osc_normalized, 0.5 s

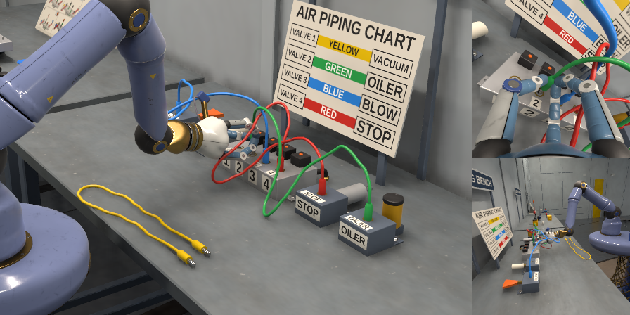R 584 365 90, 88 41 -24, 44 -90 7, 8, tips 0 -14 146, 10 8 144, -1 9 142. Base. Camera 273 -1147 714, 17 90 -40, 98 -18 1

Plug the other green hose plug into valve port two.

[-0.004, 0.001, -0.042, 0.000, 0.000, 0.000, 0.63, 0.000, 0.046, -0.041, -0.049, -0.031, -0.061, 0.048, -0.026, -0.061, 0.000, 0.000, 0.000]
